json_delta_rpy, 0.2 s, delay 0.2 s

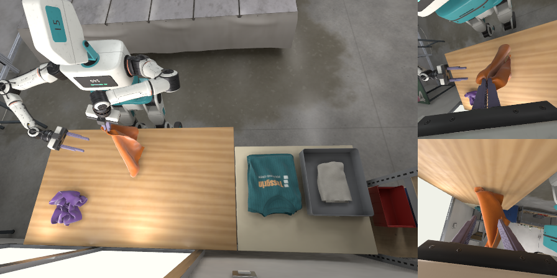R 426 -141 199, 17 93 -33, -98 16 -6, 63. L 411 99 386, 4 -38 -93, 8 92 -37, 4. Base. Camera 844 684 1316, -36 -8 -93, 0 100 -8

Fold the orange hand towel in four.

{"right": {"position": {"x": -2.9, "y": 2.7, "z": 0.5}, "grip": 0.47}, "left": {"position": {"x": -3.0, "y": 3.9, "z": -0.1}, "rotation": {"roll": -0.7, "pitch": 0.2, "yaw": -1.1}, "grip": 0.00}}
